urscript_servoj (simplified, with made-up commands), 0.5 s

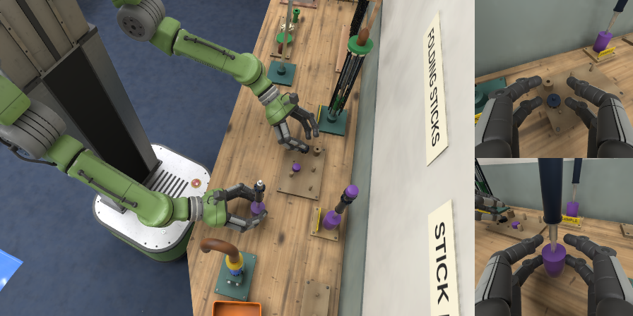R joints -4 -17 21 58 111 -38 -15, 519 -37 48, 76 57 -31, 61 -80 0, 29, tips 18 -23 147, 18 22 147, -18 23 147, -18 -23 147. L joints 11 -19 18 77 56 -32 41, 547 203 56, 83 -18 -53, -22 -98 0, 36, tips 18 26 147, 18 -26 147, -18 -26 147, -18 26 147. Torso joints 783. Base. Camera 633 -322 832, -26 43 -87, 88 48 -2
right: servoj([-0.0637, -0.3026, 0.3729, 1.0047, 1.9378, -0.6562, -0.2699])
right: rq_move(197)
right: set_thumb([0.018, -0.023, 0.147])
right: set_index([0.018, 0.022, 0.147])
right: set_middle([-0.018, 0.023, 0.147])
right: set_ring([-0.018, -0.023, 0.147])
left: servoj([0.1990, -0.3318, 0.3096, 1.3389, 0.9746, -0.5625, 0.7132])
left: rq_move(182)
left: set_thumb([0.018, 0.026, 0.147])
left: set_index([0.018, -0.026, 0.147])
left: set_middle([-0.018, -0.026, 0.147])
left: set_ring([-0.018, 0.026, 0.147])
set_torso([0.783])
set_base([0.000, 0.000, 0.0000])

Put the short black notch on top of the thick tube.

right: servoj([-0.0642, -0.2996, 0.3702, 1.0020, 1.9403, -0.6559, -0.2727])
right: rq_move(196)
right: set_index([0.018, 0.023, 0.147])
right: set_middle([-0.018, 0.014, 0.144])
right: set_ring([-0.018, -0.013, 0.144])
left: servoj([0.1807, -0.2570, 0.2564, 1.2628, 1.0238, -0.5070, 0.6340])
left: set_ring([-0.018, 0.026, 0.146])
